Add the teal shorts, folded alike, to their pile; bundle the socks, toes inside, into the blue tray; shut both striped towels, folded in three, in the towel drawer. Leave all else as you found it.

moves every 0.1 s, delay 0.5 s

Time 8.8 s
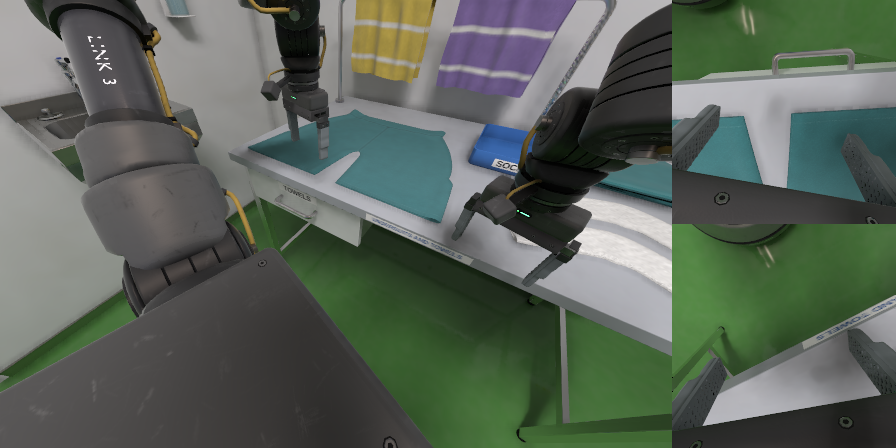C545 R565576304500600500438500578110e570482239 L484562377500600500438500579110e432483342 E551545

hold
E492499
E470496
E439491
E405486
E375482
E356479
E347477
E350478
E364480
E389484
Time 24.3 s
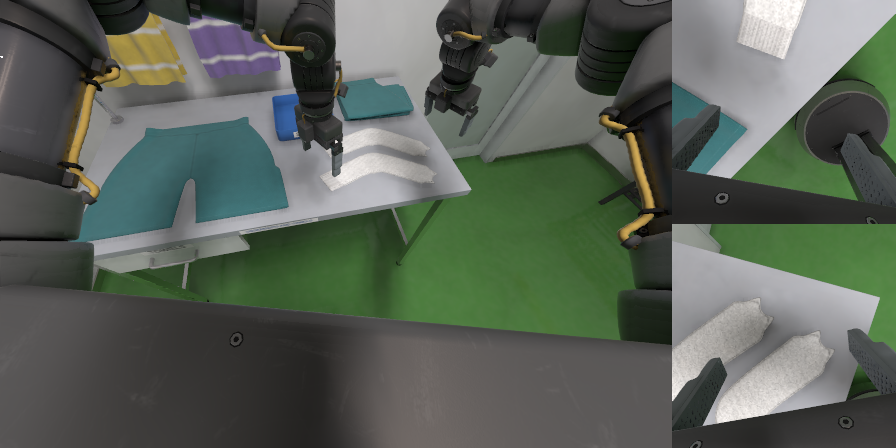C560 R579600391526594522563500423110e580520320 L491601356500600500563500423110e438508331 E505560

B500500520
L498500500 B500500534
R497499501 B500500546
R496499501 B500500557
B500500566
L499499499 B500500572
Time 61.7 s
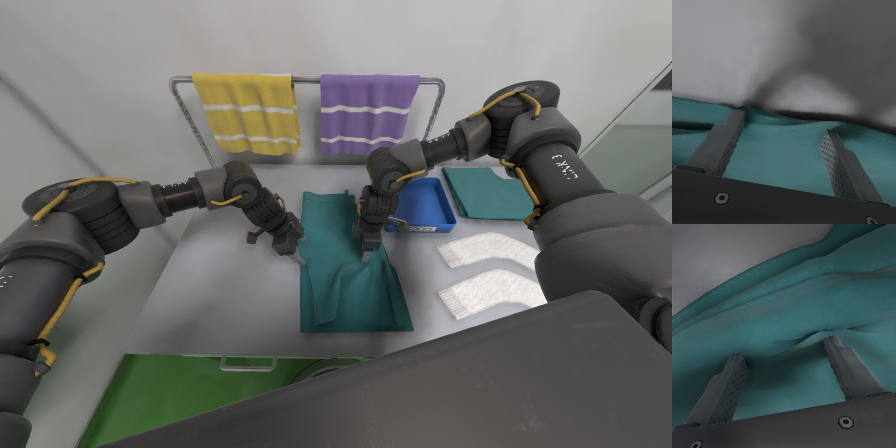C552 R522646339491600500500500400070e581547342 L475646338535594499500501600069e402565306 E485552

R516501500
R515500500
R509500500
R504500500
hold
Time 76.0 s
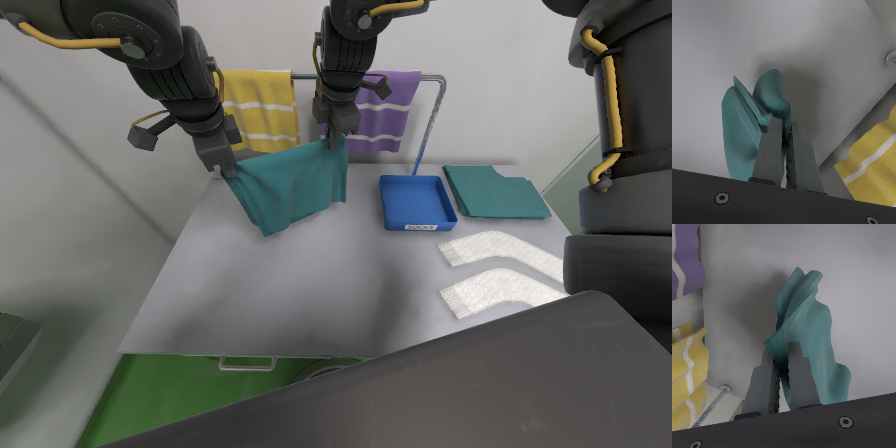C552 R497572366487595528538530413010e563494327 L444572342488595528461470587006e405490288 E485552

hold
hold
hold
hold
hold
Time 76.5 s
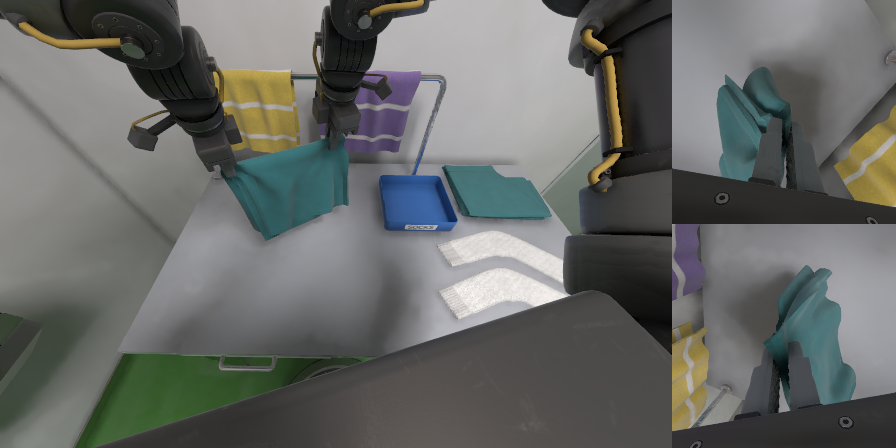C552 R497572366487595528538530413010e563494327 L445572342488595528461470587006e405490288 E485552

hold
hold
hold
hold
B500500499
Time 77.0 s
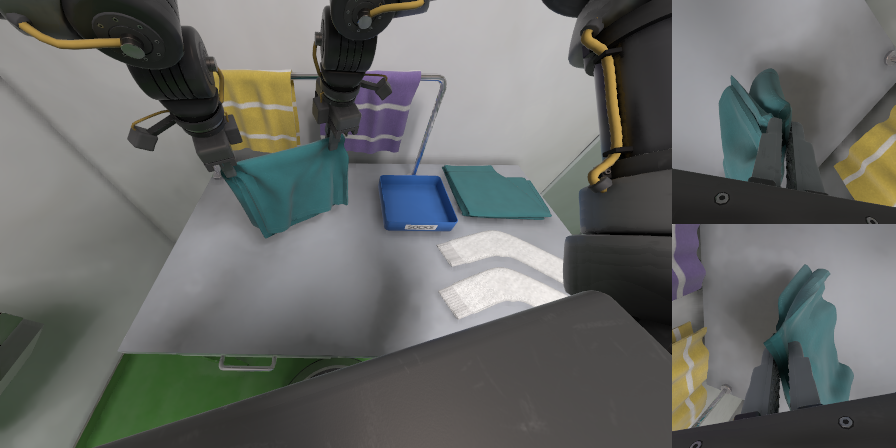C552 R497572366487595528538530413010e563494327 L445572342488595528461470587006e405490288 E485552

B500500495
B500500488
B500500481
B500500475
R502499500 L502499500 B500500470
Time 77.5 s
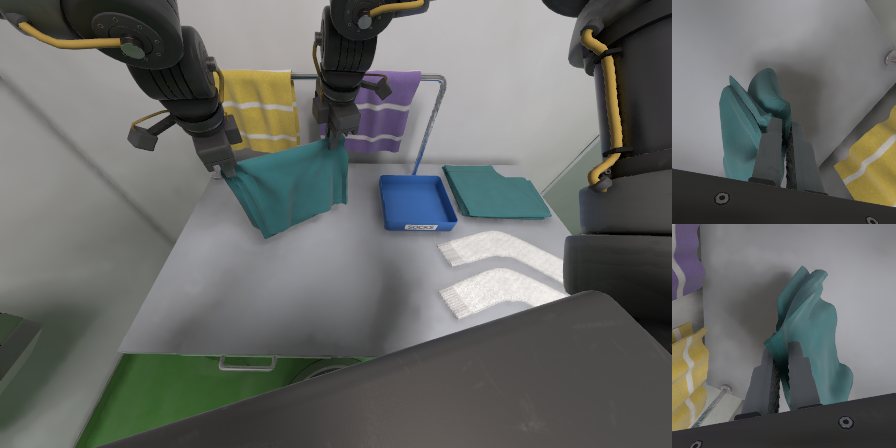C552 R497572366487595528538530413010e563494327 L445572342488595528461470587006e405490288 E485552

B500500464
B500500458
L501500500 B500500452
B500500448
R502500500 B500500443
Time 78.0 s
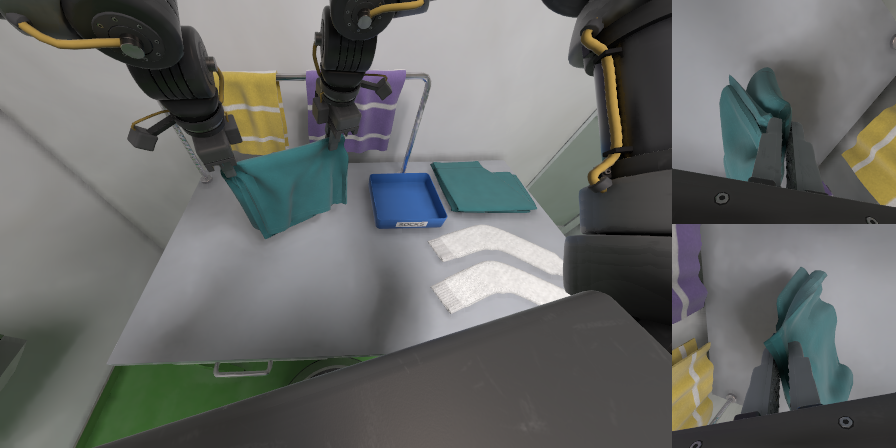C552 R497572366487595528538530413010e562494328 L445572342488595528461470587006e405490287 E485552

B500500438
R501499499 B500500434
B500500429
R501499499 B500500426
L501499500 B500500423
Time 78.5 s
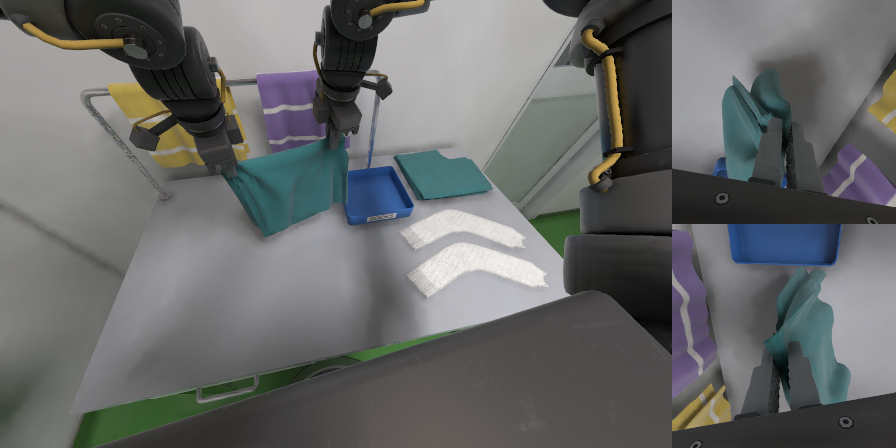C552 R497572366487595528538530413010e561493329 L445573343488595528461470587006e404490286 E485552

B500500419
B500500417
B500500415
R501499499 B500500414
B500500411
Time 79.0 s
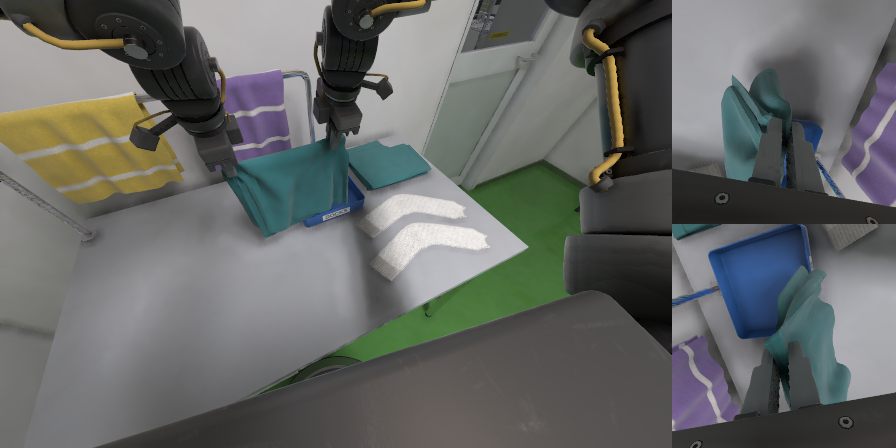C552 R498572366487595528539530413010e564494327 L445573343488595528461470587006e406490288 E485552

B500500411
B500500411
B500500411
B500500412
B500500412
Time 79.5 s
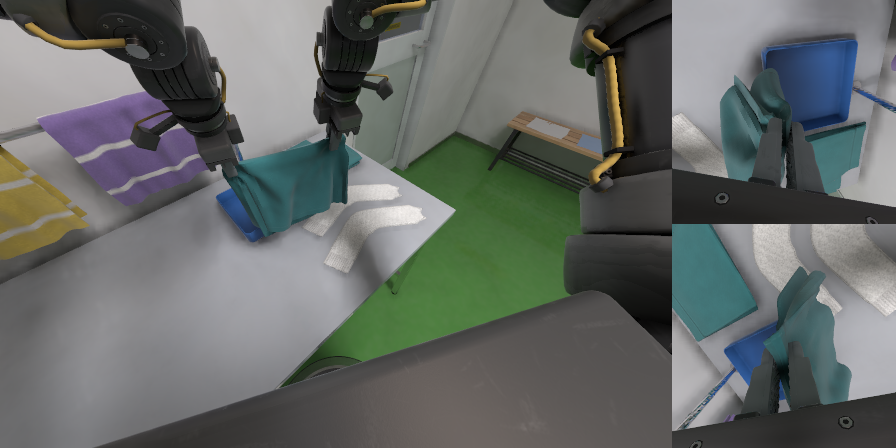C552 R498572366487595528539530413010e564494327 L445573343488595528461470587006e406490288 E485552

B500500413
B500500417
B500500418
B500500422
B500500424
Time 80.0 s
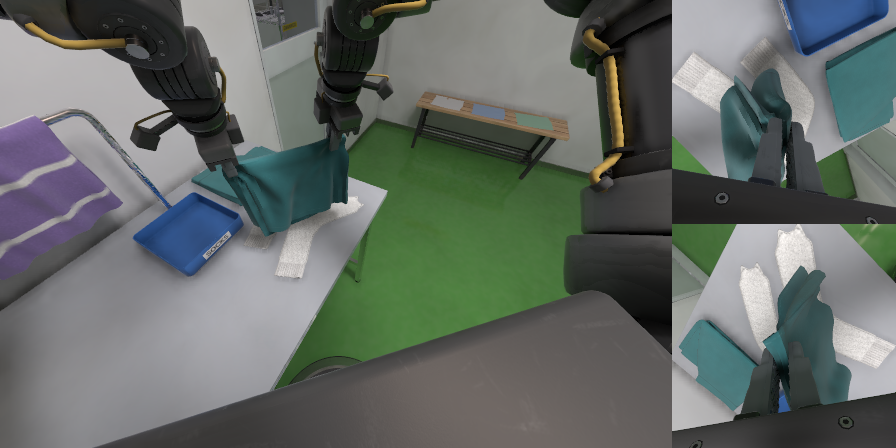C552 R498572366487595528539530413010e560494329 L445573343488595528461470587006e404490285 E485552

B500500427
L500499499 B500500432
B500500436
B500500441
R499499499 B500500446
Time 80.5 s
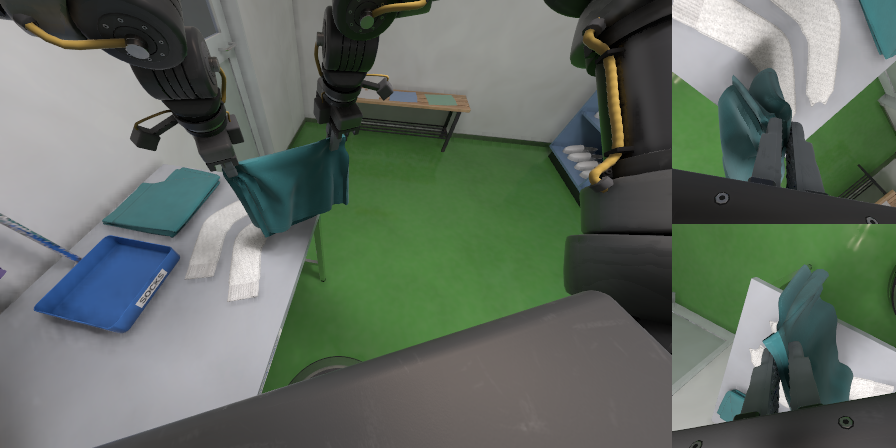C552 R498572366487595528539530413010e561494329 L445573343488595528461470587006e404490285 E485552

L499499499 B500500450
B500500456
L499499499 B500500462
B500500468
R499499500 B500500473
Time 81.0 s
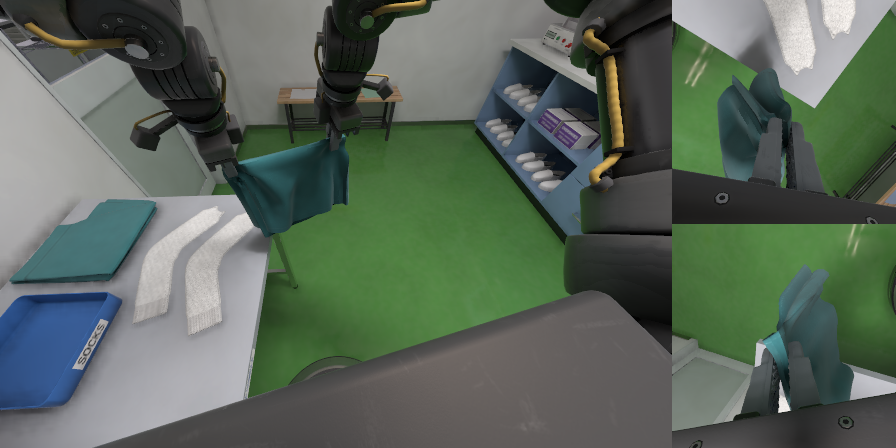C552 R498572366487595528538530413010e561494329 L445572343488595528461470587006e404490286 E485552

B500500480
L499499499 B500500486
R498499499 L498500499 B500500492
B502500497
R499499499 B508500500
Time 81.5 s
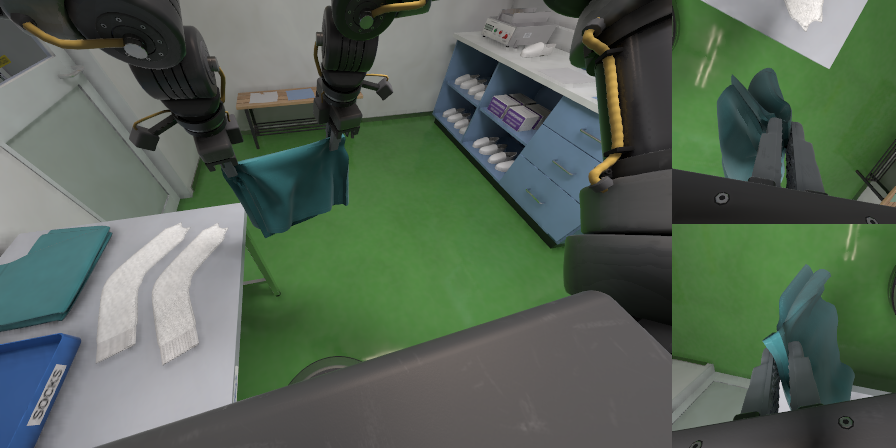C552 R497572366487595528538530413010e563494327 L445572343488595528461470587006e406490288 E485552

B518500501
B530500501
B540500501
B548500500
B555500500
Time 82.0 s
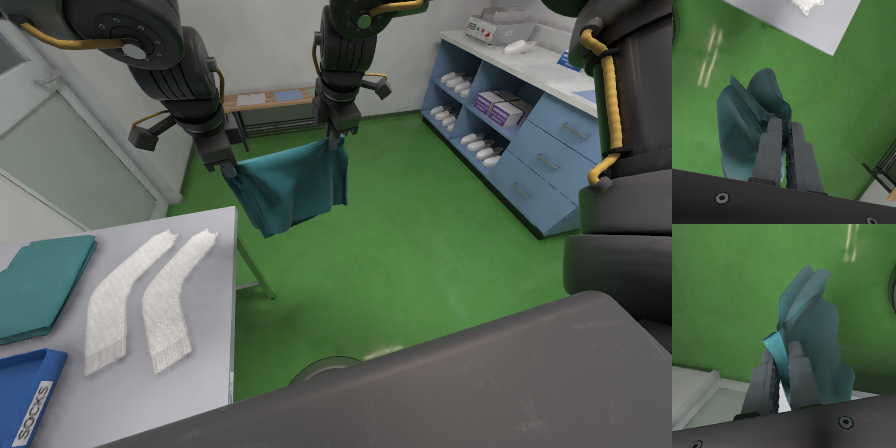C552 R497572366487595528539531413010e563494328 L444572343488595528461469587006e405490289 E485552

B562500501
B567500501
B570500501
B570500500
B570500500
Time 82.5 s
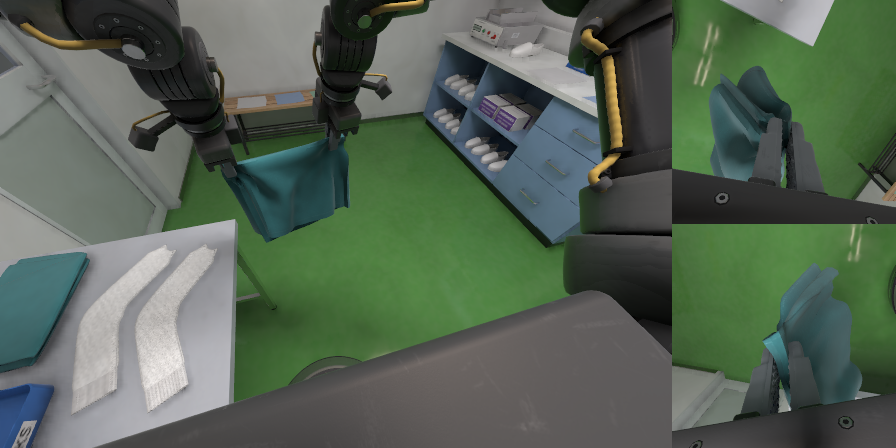C552 R497572366487595528538530413010e564494325 L444573342488595528461470587006e406490285 E485552

B568500500
B563500501
B558500500
B551500500
B542500500
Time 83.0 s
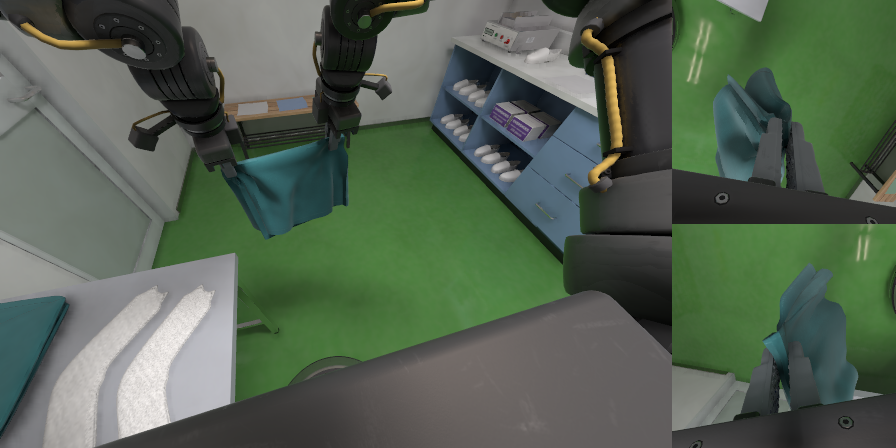C552 R497572366487595528538530413010e563494327 L445573342488595528461470587006e406490288 E485552

B533500501
L501497496 B522500500
B511500500
B503500502
B501500507
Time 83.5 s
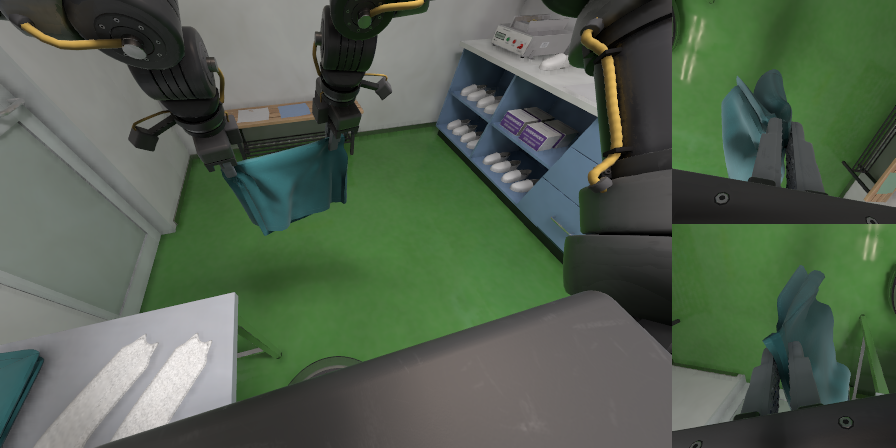C552 R497573365488595527539530413010e563493326 L445573342488595528461470587006e406490287 E485552

B501500515
B502500523
R498501501 L497501501 B503500531
R498500500 B505500538
B505500545
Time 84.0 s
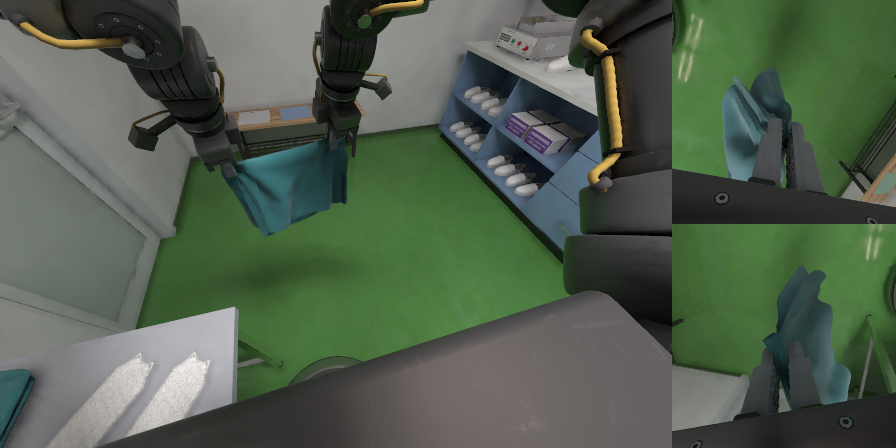C552 R497572366487595528538530413010e563494328 L445572342488595528461470587006e405490288 E485552

R499499499 B506500552
B506500557
B507500563
B507500568
R499499500 L499499499 B508501573
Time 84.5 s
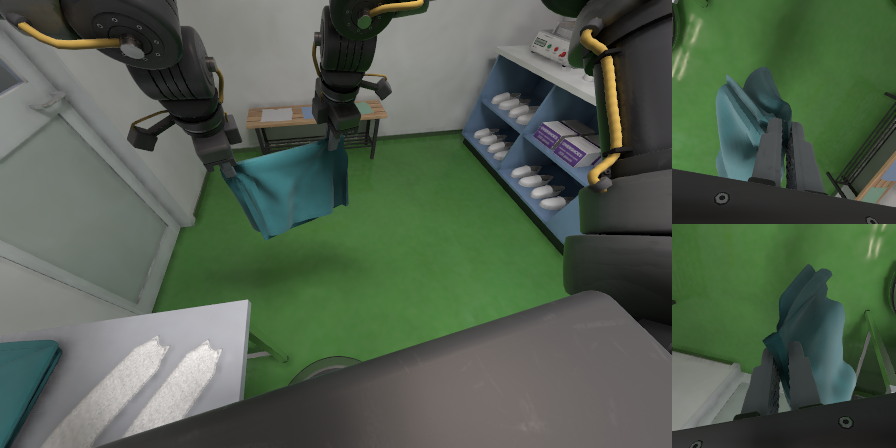C552 R497572365487595528538530413010e565494326 L444572342488595528461470587006e406490289 E485552

B509501577
R499499499 B509501581
L499500499 B509501583
B510501585
B510501586
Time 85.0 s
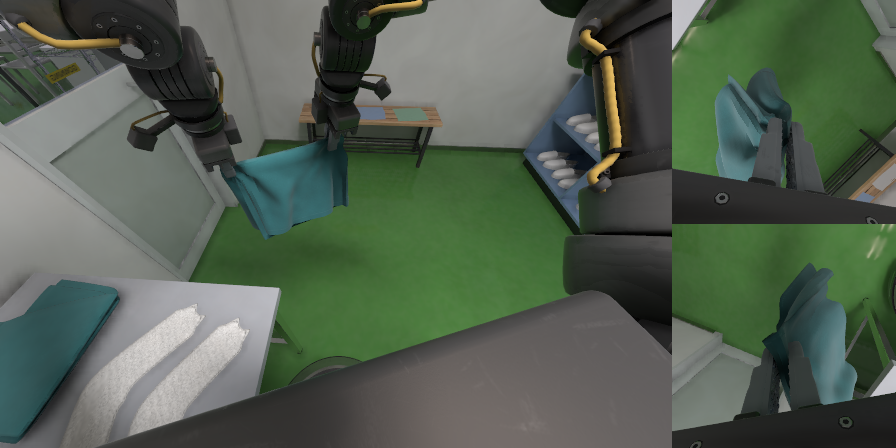C552 R497572366487595528538530413010e563494327 L444572342488595528461470587006e405490288 E485552

B510501587
L499499499 B510501588
B509501586
B509501585
B509501582
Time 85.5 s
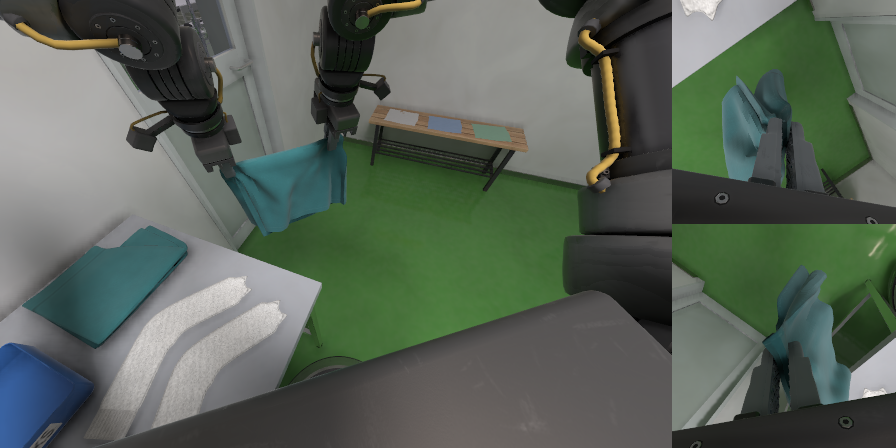C552 R496572366487595528538530413010e562494327 L444572342488595528461470587006e405490287 E485552

B509501579
B509501576
B508501572
B507501567
L501499499 B507501562
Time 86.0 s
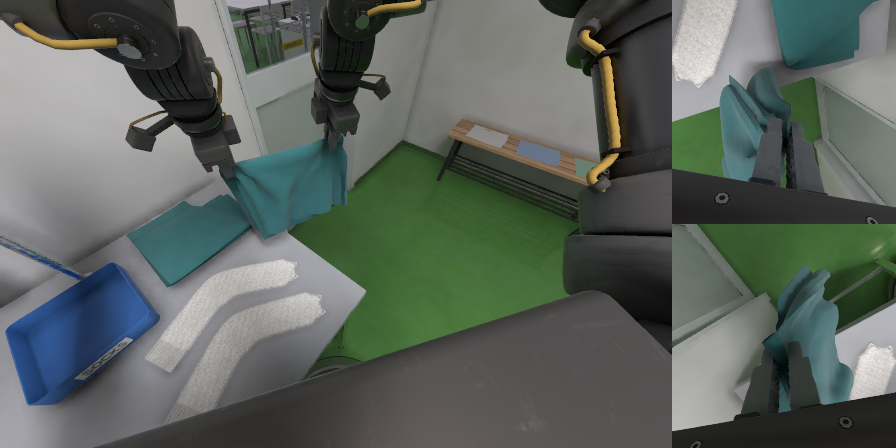C552 R496572366488595528538530413010e563494327 L444572342488595528461470587006e405490288 E485552

B506501555
B505501550
R502499500 B505500543
R502499499 L501499500 B504500536
B503500529
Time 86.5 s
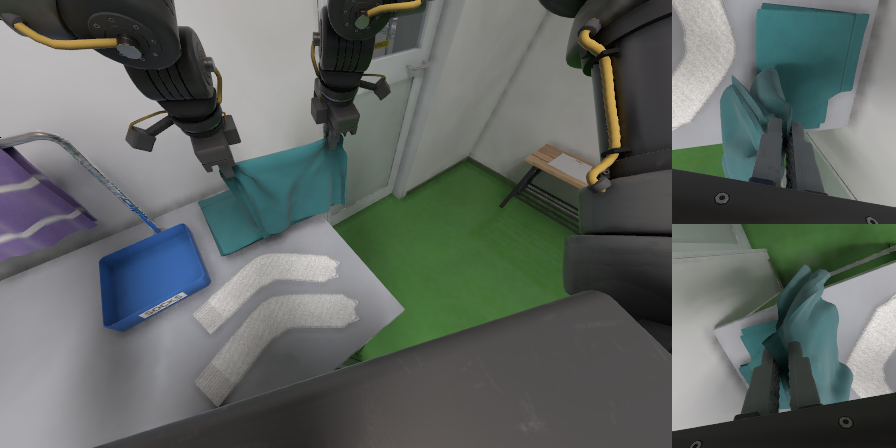C552 R496572366488595528538530413010e563494327 L444572342488595528461470587006e405490288 E485552

B502500522
L501499499 B502500514
R502499500 L502499500 B501500507
hold
hold
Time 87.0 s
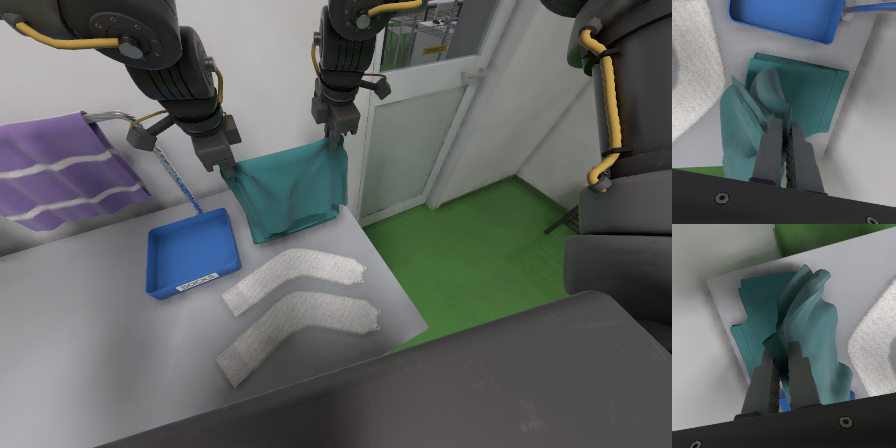C552 R497572366488595528538530413010e564494327 L444572342488595528461470587006e406490288 E485552

hold
hold
hold
hold
hold
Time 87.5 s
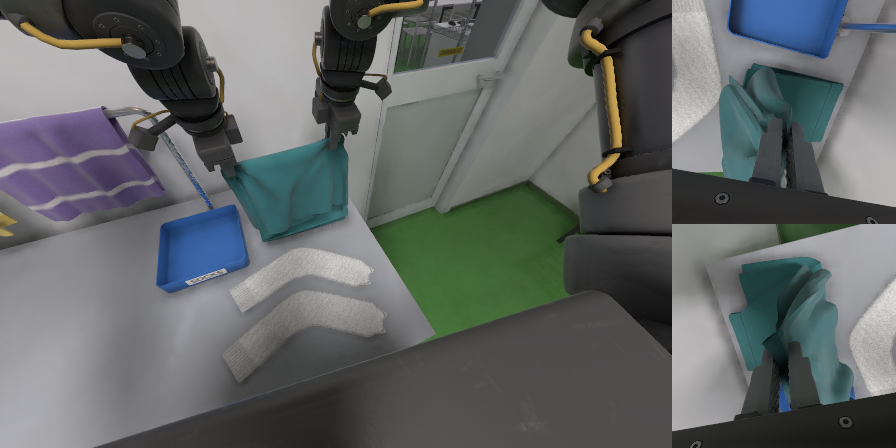C552 R497572366487595528538530413010e563494327 L445572342488595528461470587006e406490288 E485552

hold
hold
hold
hold
hold
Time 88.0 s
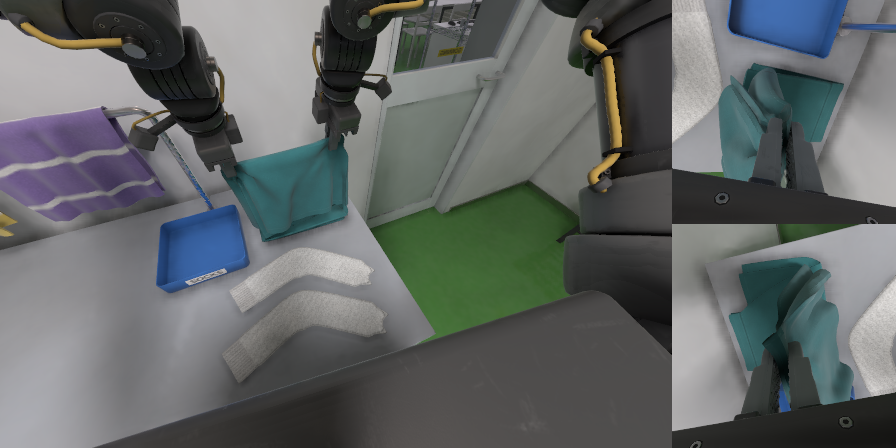C552 R497572366487595528538530413010e563494327 L445572343488595528461470587006e406490288 E485552

hold
hold
hold
hold
R499499506501500500500 L498499506501500500500e504497499
R497499513502500501500 L496499514502500501500e506498501
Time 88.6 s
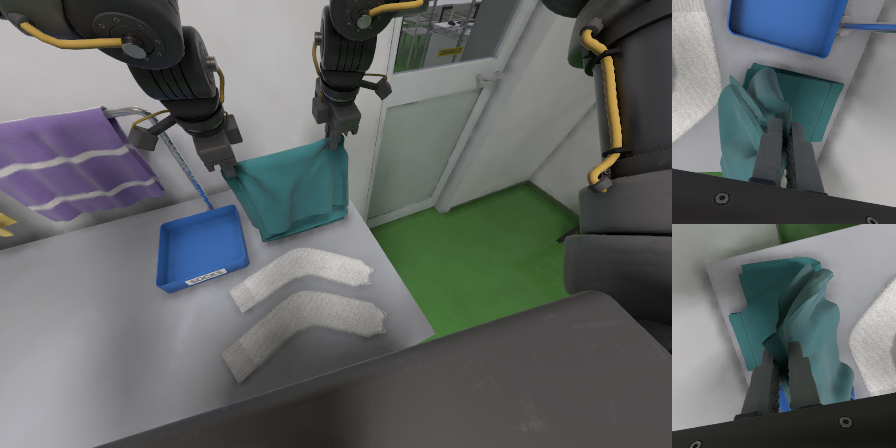C552 R497572366487595528538530413010e563494327 L445572343488595528461470587006e406490288 E485552

R494499522503501501500 L494498523503500502500e508501504
R493499528504501502500 L493499529503501502500e507505507
R492499531504501502500 L491499532504501502500e508506507
R491499531504500502500 L490499533504500501500e507506507
R491498531504500501500 L490499532504500502500
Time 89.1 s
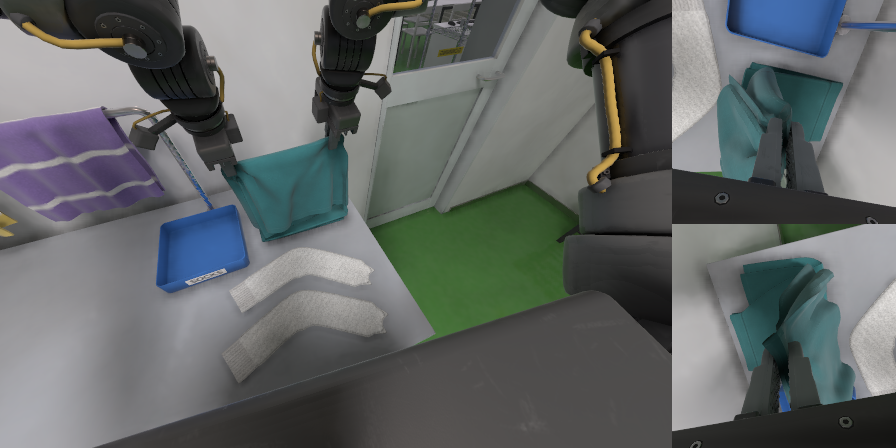C552 R496572368487595529538531413010e562494328 L444572345488595529462468587006e407489288 E485552

R491497531505501501500 L490498531504501502500
R490498530505501502500 L490499531505501502500
R490499530505501502500 L489498531505500502500
R490498530505501502500 L489499531505500502500
R490499530505501502500 L489499531504501502500
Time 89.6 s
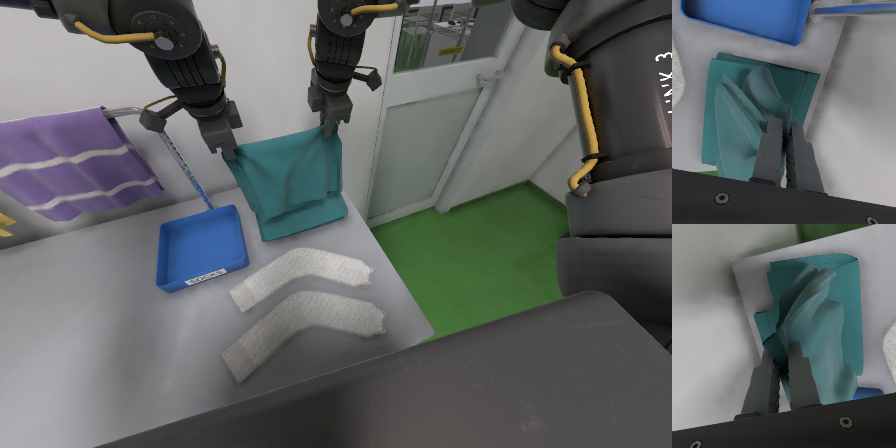C552 R493572382485593534537537415010e557497330 L440572360485593534463463585006e411492291 E485552

R489499531505500502500 L488499532505501502500
R488499532505500502500 L488499532505500502500
R486500533506500502500 L486500533506500502500
R486501533506500503500 L486502533506500503500
R486503533506500503500 L485503533506500503500
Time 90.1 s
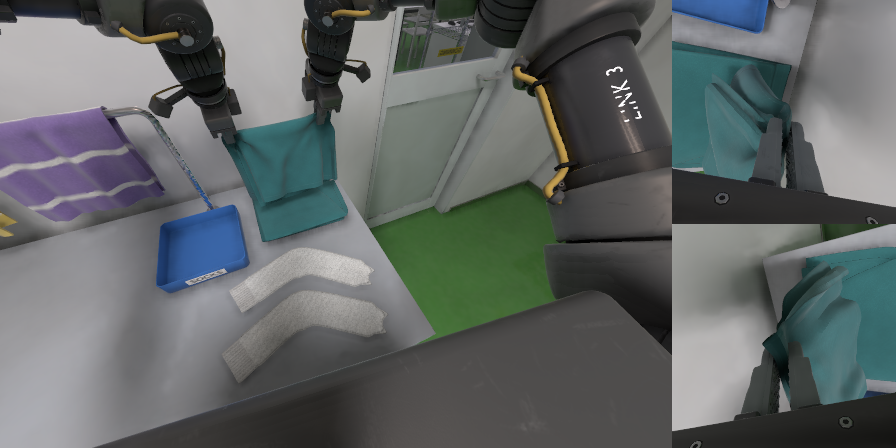C552 R489572396484590540534543417010e550501331 L436572374483590540465457583006e414496295 E485552

R486504532506500502500 L486504532506500503500
R486505530506500502500 L487505529506500502500e506523512
R487506527506500502500 L488507526506500502500
R489512523506500503500 L489513522506500502500
R492519518505500502500 L492519518506500502500
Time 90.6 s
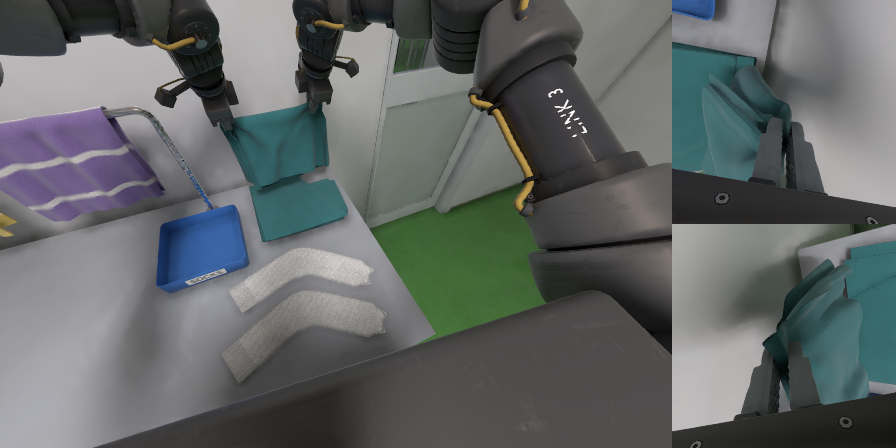C552 R482572412480586547533551421010e540508333 L429572390480586547468449580006e419503300 E485552

R497526509504501502500 L497525509
R501528500 L501527500503500501500
R505527490 L504527489
R508523482 L507524482
R510520476 L510521477e481504498
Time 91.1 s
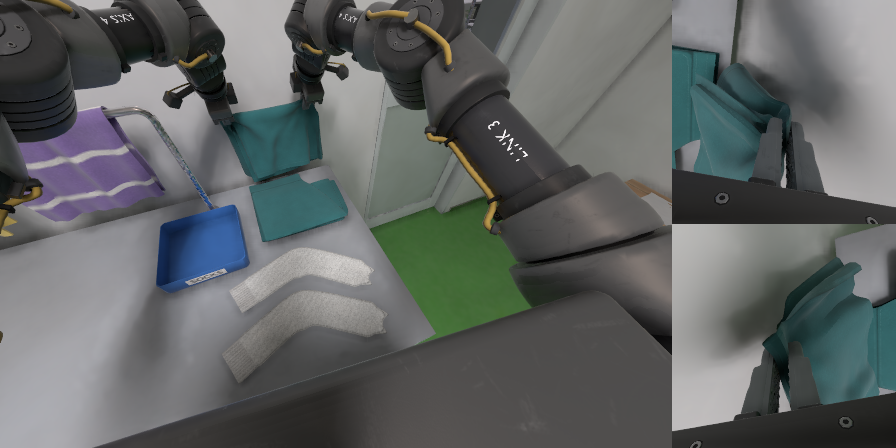C552 R476578426477580555531560426010e526522334 L423578404478580555470440574006e423516307 E485552

R511517474 L511518475e482504498
R512516473501499500500 L511515473
R511513473 L511513473501500501500
R512512472501500501500 L511512472
R512511472 L512512472
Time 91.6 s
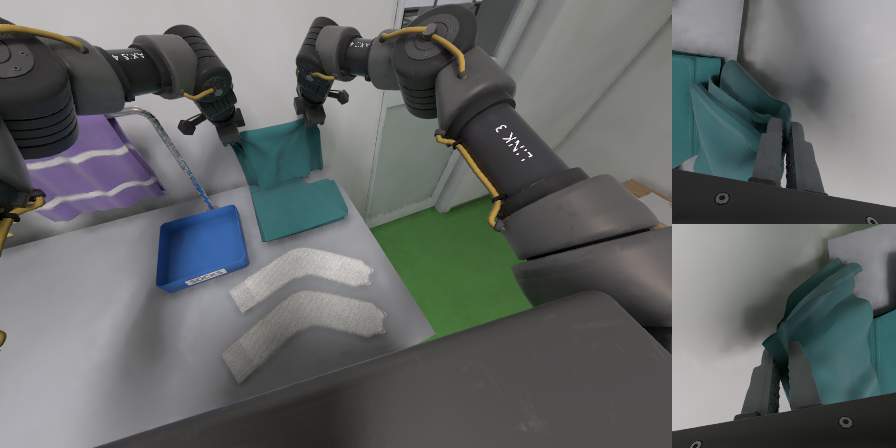C552 R478589423477579557530562427010e534525338 L425590401477579557470438573006e418519307 E485552

R512513472501500501500 L512512472501499500500
R512514473 L512513473
R512515474 L511514473501500501500e499501500
R511515474501500500500e513500501 L511515474e501500500
R511516475e511502501 L510516475501500501500e503503502
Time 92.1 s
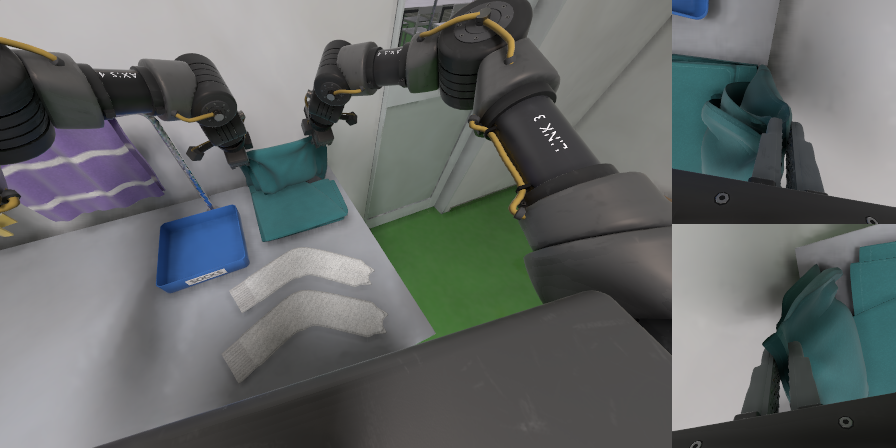C552 R484597408476577558529563428010e552522341 L431597387476578558471437572006e409519305 E485552

R511518476502500501500e510505501 L510518476502500500500e505506504
R510520477 L510520477502500501500
R509522478502500501500 L509522478
R509523479 L509523479501500501500
R509525480502500501500 L508524480502500501500
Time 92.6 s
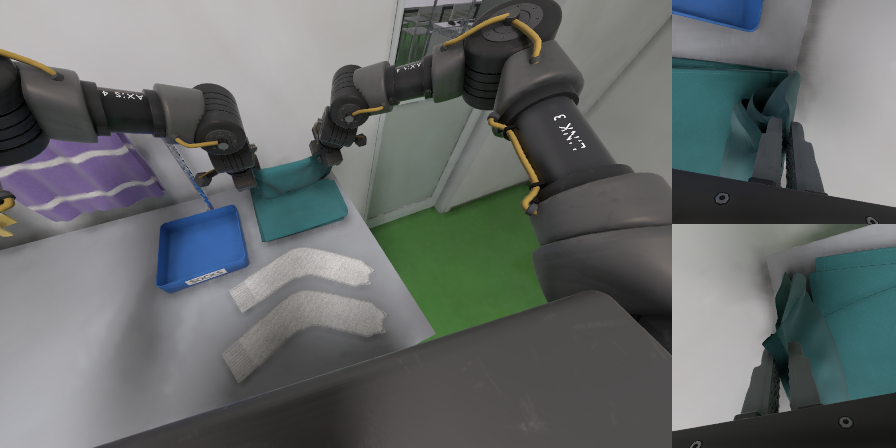C552 R488604397476576560529565429010e559523341 L436604375475577559471436571006e408520305 E485552

R508525482502500501500 L508526481502500501500
R507526483502500501500 L507526483502500501500e517514507
R507527484502500501500 L506527484502500501500e519515507
R507528485502500501500 L507527485502500501500e516517506
R507528485 L506528485502500501500e514523506
